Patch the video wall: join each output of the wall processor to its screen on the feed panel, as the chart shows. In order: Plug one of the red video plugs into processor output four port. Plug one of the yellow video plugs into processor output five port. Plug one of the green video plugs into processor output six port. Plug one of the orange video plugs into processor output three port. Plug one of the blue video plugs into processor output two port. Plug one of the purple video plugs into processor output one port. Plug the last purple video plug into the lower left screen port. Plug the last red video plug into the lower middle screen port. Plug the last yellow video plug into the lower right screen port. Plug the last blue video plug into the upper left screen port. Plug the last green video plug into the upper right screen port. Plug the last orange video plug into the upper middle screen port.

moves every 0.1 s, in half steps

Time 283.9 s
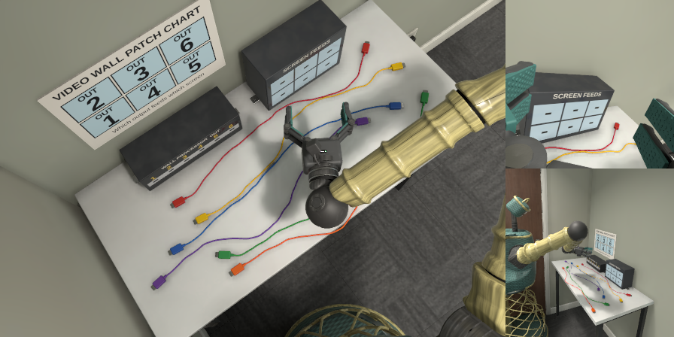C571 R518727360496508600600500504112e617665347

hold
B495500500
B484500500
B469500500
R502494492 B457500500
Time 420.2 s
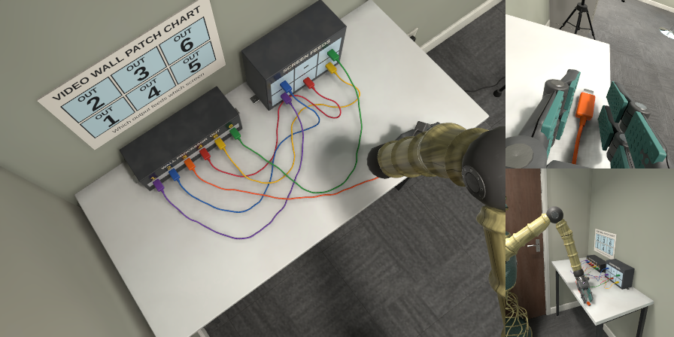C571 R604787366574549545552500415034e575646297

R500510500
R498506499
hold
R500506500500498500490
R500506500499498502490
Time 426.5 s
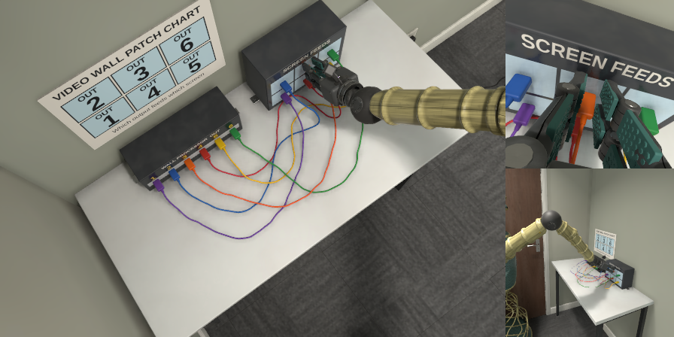C571 R521762407451548572583501556019e617653308

R489500515
R496500507504500501500
R501498498500500500500
R501498496
R499498496500500500500
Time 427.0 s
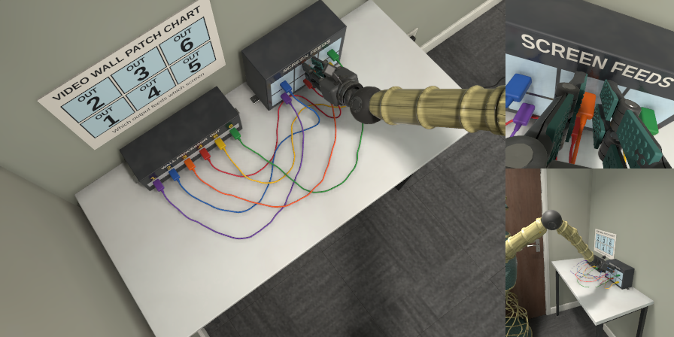C571 R521762407451549572583500556019e617652308

hold
hold
R499498497500498500512
R498498499
R499496497
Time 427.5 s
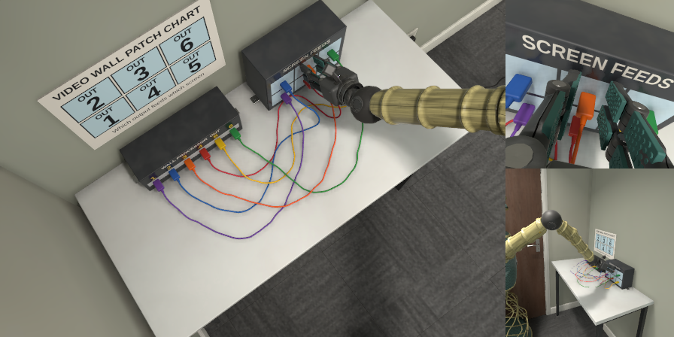C571 R521761407450549572582500557031e618652308

R501496496e496492494
R504494493e498488493
R506488489e504488493
R509480484
R515474480498500499540
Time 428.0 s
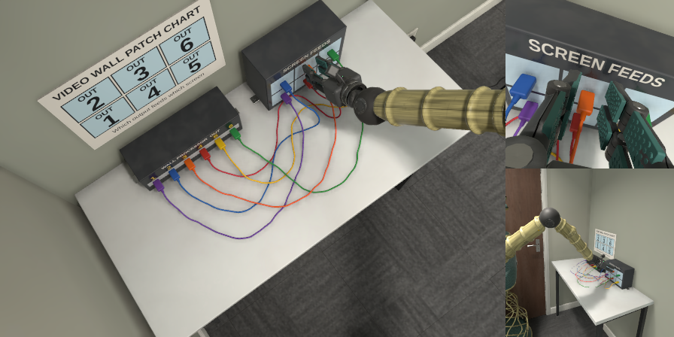C571 R523758404450549572582500557031e619649306

R521470467496500499540
R529466457495500496540
R536470447494500494540
R540476442490500492540
R538482443488498492540e498442442
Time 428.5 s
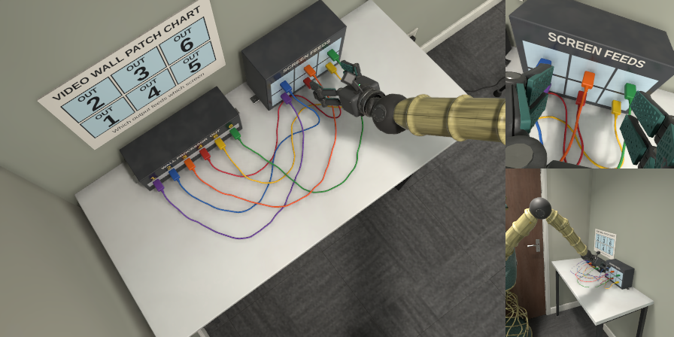C571 R532751391452556568582501557098e624637295

R533488450489498490526e490448446
R525492462492500491500
R514496475493500496500
R508500490
hold
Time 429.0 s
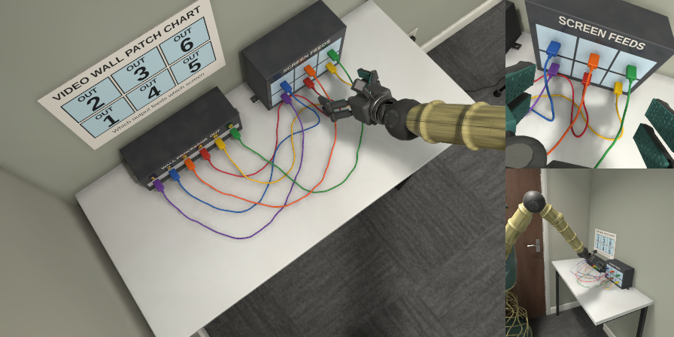C571 R537749384454561564582501557112e624629286

hold
hold
hold
hold
hold
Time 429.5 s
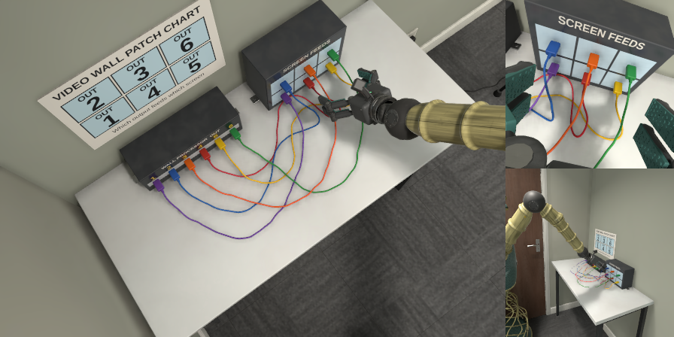C571 R537749384454562564582501557112e624629286

hold
hold
hold
hold
hold
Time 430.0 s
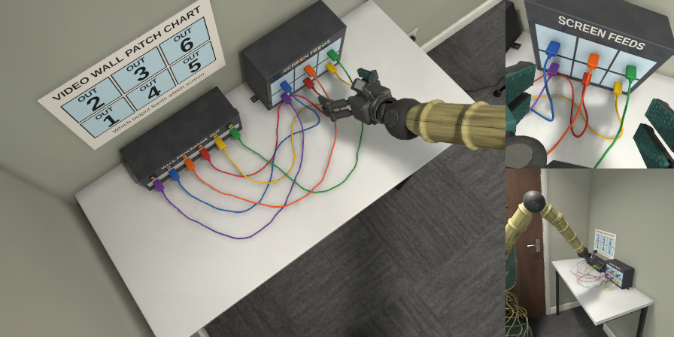C571 R537749384454562564582501557112e624629286

done
